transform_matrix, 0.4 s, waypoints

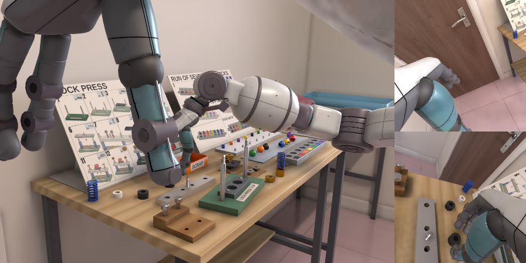R 887 -161 46, 0 -1 -100, 65 76 -1, 34, tips 21 31 153, 34 85 155, 9 86 154. L 598 428 307, 0 0 -100, -100 0 0, 119, tips 22 14 152, 30 -130 154, 6 -130 154. Base. Camera 396 625 387, 45 -86 -24, -88 -47 2
right matrix: -0.762 0.648 -0.002 0.887 0.648 0.762 -0.006 -0.161 -0.003 -0.006 -1.000 0.046; gripper: 0.034; thumb: 0.021 0.031 0.153; index: 0.034 0.085 0.155; middle: 0.009 0.086 0.154
left matrix: 0.001 -1.000 -0.001 0.598 -1.000 -0.001 0.000 0.428 0.000 0.001 -1.000 0.307; gripper: 0.119; thumb: 0.022 0.014 0.152; index: 0.030 -0.130 0.154; middle: 0.006 -0.130 0.154
base: 0.000 0.000 0.000

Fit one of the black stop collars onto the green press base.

right matrix: -0.767 0.641 0.000 0.891 0.641 0.767 -0.006 -0.157 -0.004 -0.005 -1.000 0.024; gripper: 0.022; thumb: 0.021 0.038 0.153; index: 0.034 0.077 0.155; middle: 0.009 0.079 0.154
left matrix: 0.001 -1.000 -0.001 0.598 -1.000 -0.001 0.000 0.428 0.000 0.001 -1.000 0.306
